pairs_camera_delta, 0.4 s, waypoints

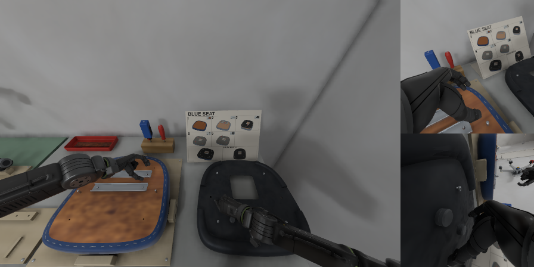R 115 307 594, 10 11 99, -99 -10 11, 59, tips 13 -10 103, 13 86 105, 6 36 62, -8 34 54, -18 33 48. L -217 143 514, 50 66 56, -5 67 -74, 50, tips 13 -8 105, 20 -71 106, 5 -70 105, -9 -34 56, -18 -33 50. Base. Head 0 42. Camera 1442, 0 -74 -67

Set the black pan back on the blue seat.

R: position x=+0 y=-5 z=-10 grip=+1 thumb thumb_x=+0 thumb_y=+0 thumb_z=+0 index index_x=+0 index_y=+3 index_z=-1 middle middle_x=+0 middle_y=+0 middle_z=+0 ring ring_x=+0 ring_y=+0 ring_z=+1 little little_x=+1 little_y=+0 little_z=+2 | L: position x=+0 y=+0 z=+0 grip=+1 thumb thumb_x=+0 thumb_y=+0 thumb_z=+0 index index_x=+0 index_y=+0 index_z=+0 middle middle_x=+0 middle_y=+0 middle_z=+0 little little_x=+0 little_y=+0 little_z=+0 | base forward=+0 left=+0 turn_left=+0.0
